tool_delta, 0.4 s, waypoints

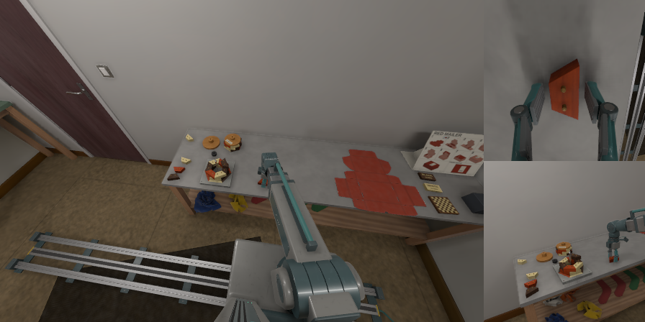R 138 878 501, 0 100 0, -22 0 -98, 51. Base. Camera 899, 0 80 60, 100 0 0

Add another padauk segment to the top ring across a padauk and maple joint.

R500500502500500500449
